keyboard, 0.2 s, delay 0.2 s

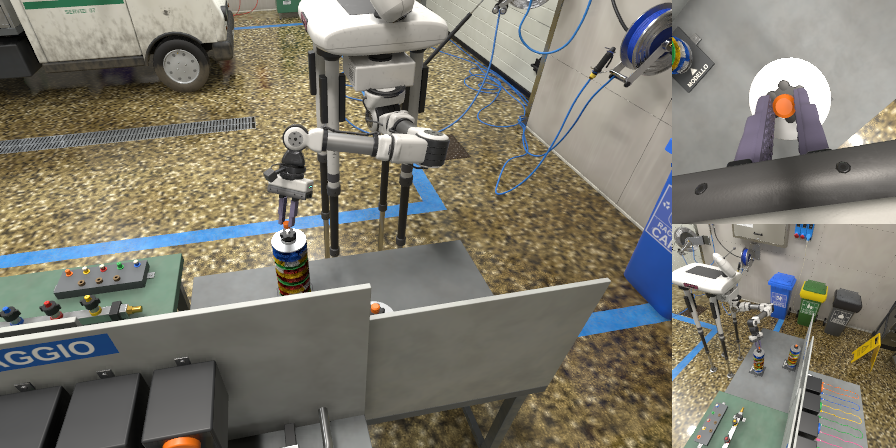R -147 718 863, -16 91 -39, -92 0 38, 19. Base. Camera 1079, -1 65 76, 100 2 0

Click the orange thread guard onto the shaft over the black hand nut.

> a1 f6 s1 x19
